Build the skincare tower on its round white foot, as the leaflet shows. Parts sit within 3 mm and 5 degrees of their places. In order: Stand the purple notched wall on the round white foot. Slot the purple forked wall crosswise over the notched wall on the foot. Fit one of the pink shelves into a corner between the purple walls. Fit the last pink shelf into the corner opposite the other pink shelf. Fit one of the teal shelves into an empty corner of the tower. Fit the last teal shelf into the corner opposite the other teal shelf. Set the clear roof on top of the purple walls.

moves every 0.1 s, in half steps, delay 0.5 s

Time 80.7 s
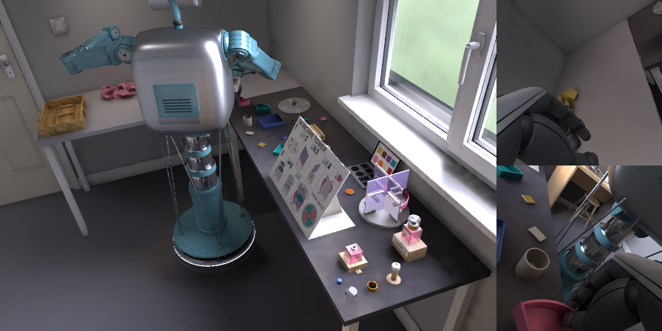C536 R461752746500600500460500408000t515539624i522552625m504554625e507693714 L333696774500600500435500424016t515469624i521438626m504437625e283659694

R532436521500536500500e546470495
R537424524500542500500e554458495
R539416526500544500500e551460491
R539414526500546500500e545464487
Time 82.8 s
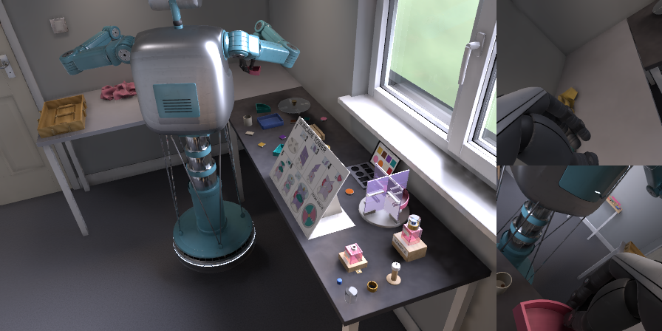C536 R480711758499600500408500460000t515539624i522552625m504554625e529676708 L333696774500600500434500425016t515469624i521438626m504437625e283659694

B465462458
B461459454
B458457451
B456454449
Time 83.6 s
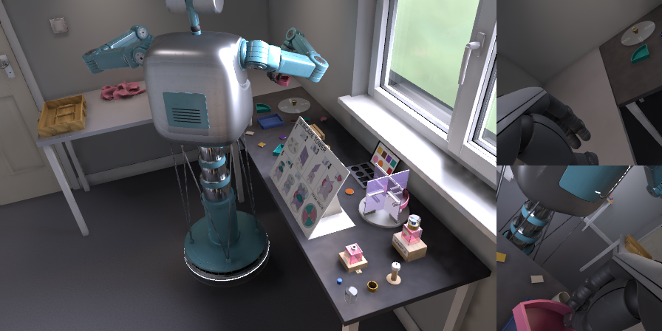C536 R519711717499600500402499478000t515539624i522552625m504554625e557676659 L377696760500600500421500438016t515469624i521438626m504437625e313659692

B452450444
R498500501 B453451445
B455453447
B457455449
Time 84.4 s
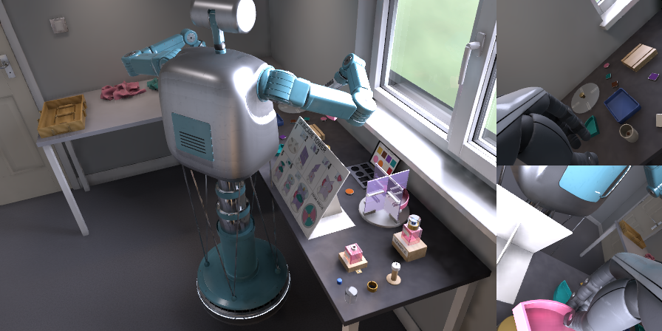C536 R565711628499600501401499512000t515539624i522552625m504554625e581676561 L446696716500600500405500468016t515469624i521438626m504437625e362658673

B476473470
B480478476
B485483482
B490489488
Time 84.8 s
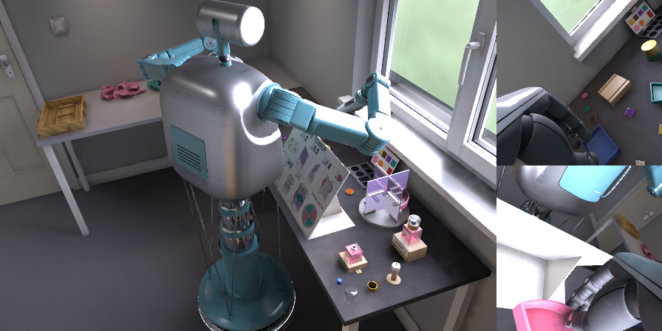C536 R575711586500600501404499527000t515539624i522552625m504554625e581676517 L470696690500600500402500482016t515469624i521438626m504437625e381658660

B495494494
Rt503512496i499493498m500496498
hold
hold
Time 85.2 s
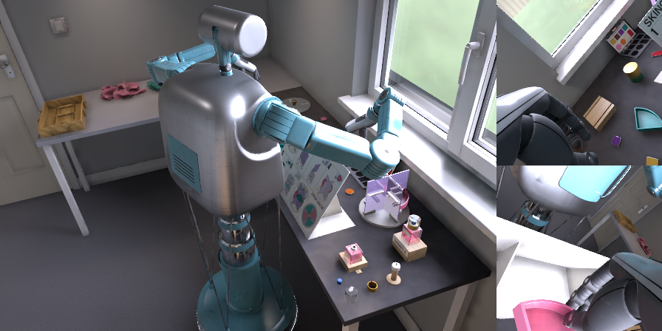C536 R578711558500600501407499536000t515539624i522552625m504554625e578676489 L484696672500600501400500492016t515469624i521438626m504437625e392658651

hold
R501502498500502500500i499491496
R510510500500510500500
R522522502500520500500
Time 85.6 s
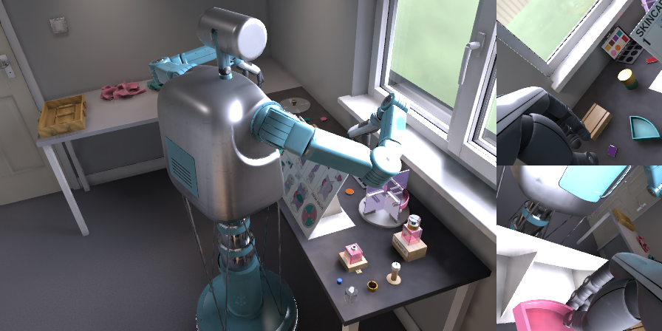C536 R578711551500600501407499538000t515539624i522552626m504554625e576676482 L487696667500600500400500494016t515469624i521438626m504437625e395658648

R533532501500530500500
R538538500500534500500
R533534501500530500500
R524524502501522498500
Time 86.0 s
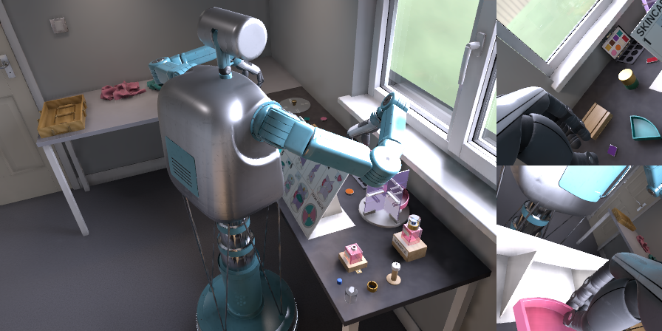C536 R578712552500600501408499538000t516539624i521552626m504554625e576676482 L487696668500600500400500494016t515469624i521438626m504437625e395658648

R513512500501512498500
hold
hold
hold
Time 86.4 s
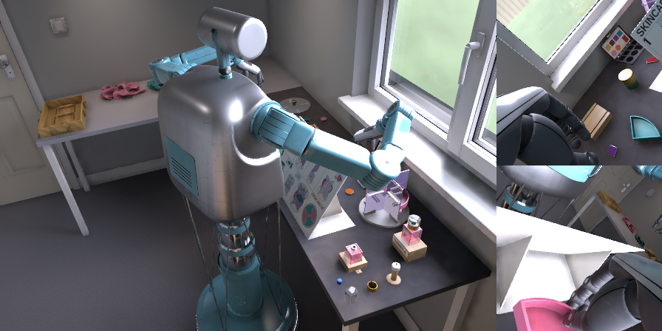C536 R585718552499600501417499555000t516539624i522552626m504554625e575678479 L487696668500600500400500494016t515469624i521438626m504437625e395659648

R499520502499496502500
R499542502499494502500
R499560502499496502500
R500570500
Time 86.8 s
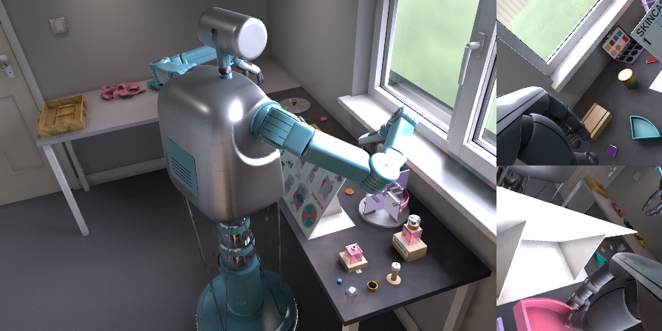C536 R588721552500600501423499564000t516539624i522552626m504554625e575679478 L487696667500600500400500494016t515469624i521438626m504437625e395659648

R500578500
R500580500
R503566500
R501548498t501512496i499492497
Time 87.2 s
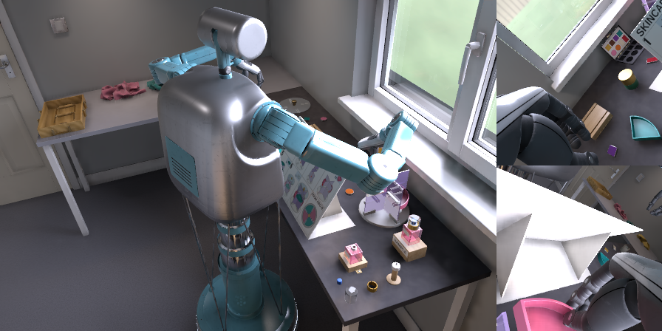C536 R588727552499600501421499562000t516539624i522552626m504554625e574680479 L487696668500600500400500494016t515469624i521438626m504437625e395659648

R500524500
hold
hold
hold
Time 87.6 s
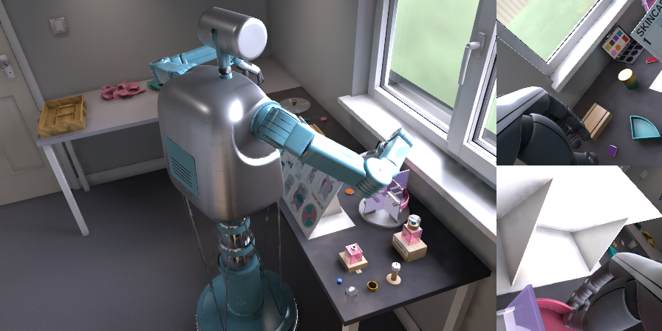C536 R588743552498600500421499562000t516539624i522552626m504554625e571686482 L487696668500600500400500494016t515469624i521438626m504437625e395659648

R504504498
R508508496
R509508495
R508508496
R504510498
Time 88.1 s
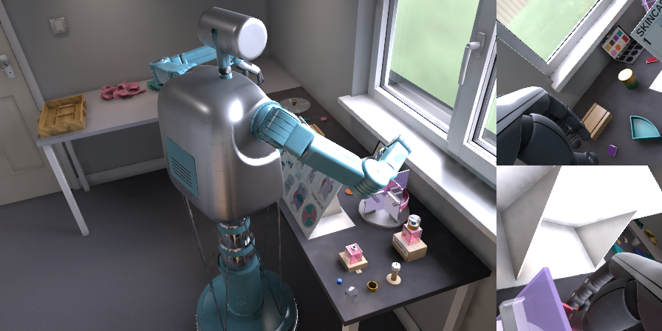C536 R588748552499600500421499562000t515540624i522552626m504554625e570688483 L487696668500600500400500494016t515469624i521438626m504437625e395658648

R501512498
R500514500
R500512500
R497508500
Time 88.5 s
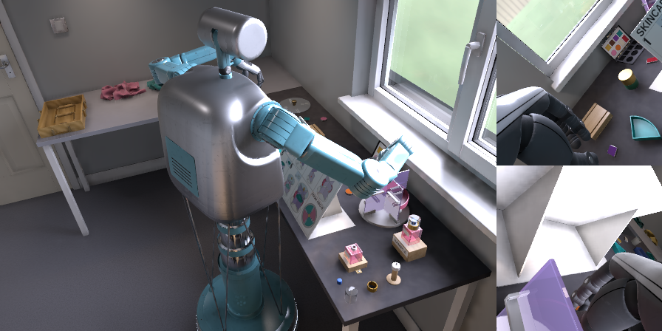C536 R589749551499600500421499562000t515540624i522552626m504554625e570688484 L487696668500600500400500494016t515469624i521438626m504437625e395659648

hold
R500500500
hold
Rt501508497i499493497m501497498
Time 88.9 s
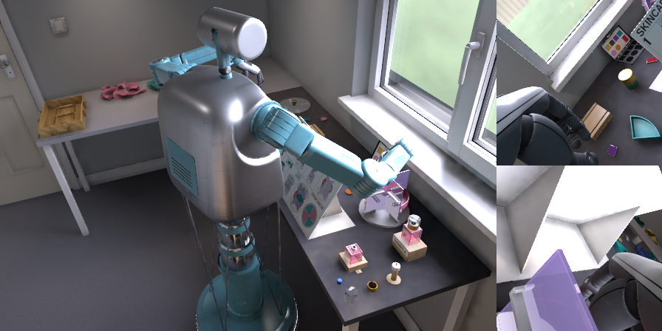C536 R590752551499600500421499562000t515540624i522552626m504554625e569689485 L487696668500600500400500494016t515469624i521438626m504437625e395659648

Rt500503499i500498499m500499499
Rt500499500i500501500m500501500
Rt500499500i500502500
Rt500498500i500502500m500502500
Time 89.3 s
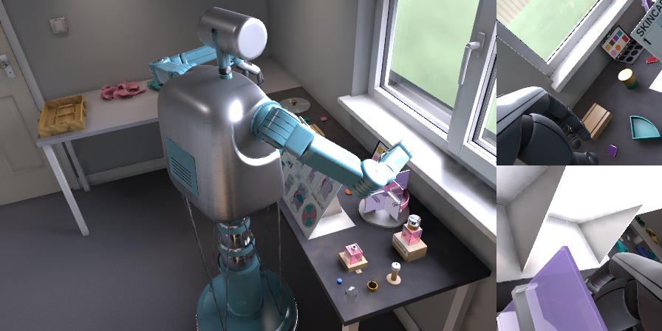C536 R589753551499600500421499562000t515540624i522552626m504554625e569689485 L487696668500600500400500494016t515469624i521438626m504437625e395659648

Rt500498500i500502500m500503500
Rt500494500i500507500m500506500
Ri500508500
Rm500504501
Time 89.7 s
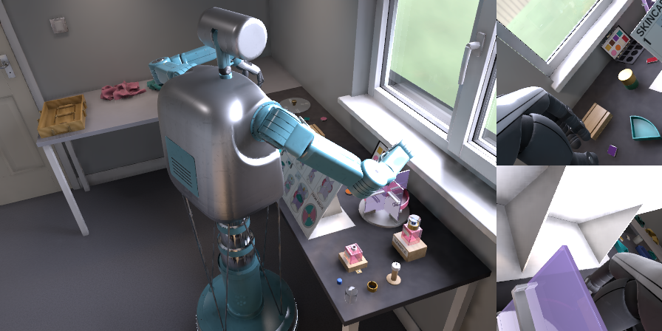C536 R590752551499600500421499562000t515539624i522553626m504555625e569689485 L487696668500600500400500494016t515469624i521438626m504437625e395659648

hold
R500498500
R500484500
R500468500
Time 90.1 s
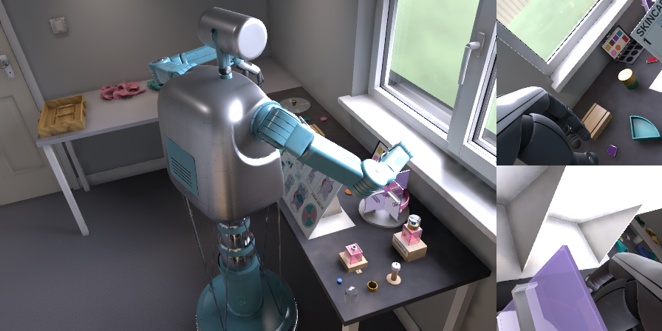C536 R590752551499600500421499562006t515536624i522556626m504558625e569689485 L487696668500600500400500494016t515469624i521438626m504437625e395659648

R500458500
R500452500
R500436500e515474484
R500420500
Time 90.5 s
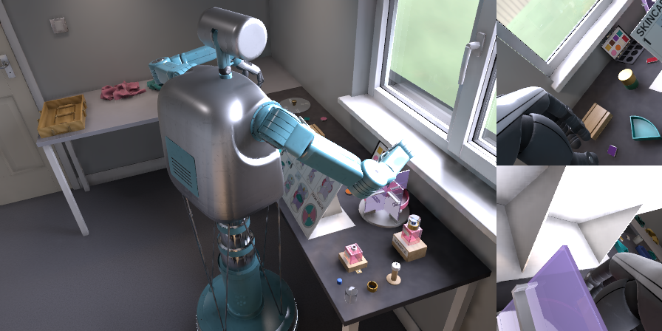C536 R590752551499600500421499562015t515532624i522563626m504562626e569689485 L487696668500600500400500494016t515469624i521438626m504437625e395659648

R500414500
R500416500
R500432500
R500454500
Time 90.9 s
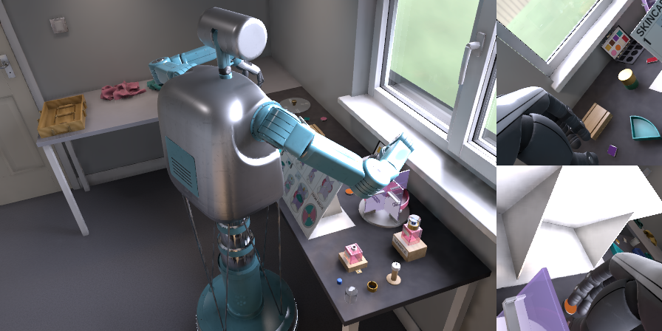C536 R590744551499600500421499562015t515532624i522563626m504562626e571687483 L487696668500600500400500494016t515469624i521438626m504437625e395659648

R500478500
R500492500
hold
hold
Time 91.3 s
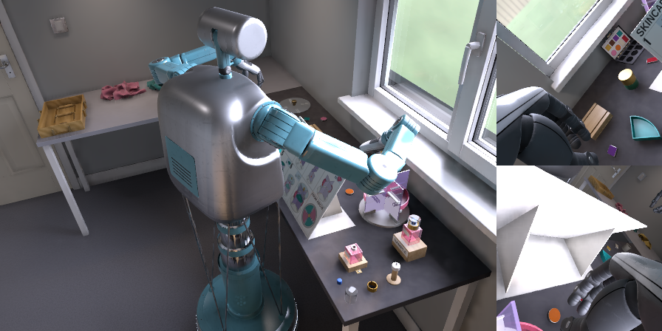C536 R589727551499600500421499562015t515532624i522563626m504562626e574680479 L487696668500600500400500494016t515469624i521438626m504437625e395658648

B501501500
B502504502
B506509505
B510516509
